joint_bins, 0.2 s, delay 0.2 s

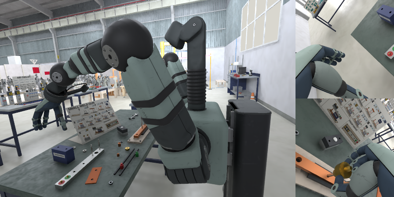R joints 159 11 -50 112 -30 -11 -19, 438 -467 197, 0 0 -100, 97 -24 0, 13, tips 13 21 91, 14 56 92, 6 38 52, -8 36 46. L joints 166 20 30 99 42 -30 -18, 522 196 339, 0 0 -100, -100 0 0, 81, tips 13 10 103, 18 -89 104, 3 -89 105, -11 -90 102. Torso joints 720. Base. Camera 42 570 518, 32 -93 -19, -95 -31 -6

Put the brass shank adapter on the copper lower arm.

128 128 128 128 128 128 128 0 128 128 128 128 128 128 128 128 128 128 128 128 128 128 128 128 128 128 128 255 128 128 128 128 128 128 128 128 128 128 128 128 128 128 133 128
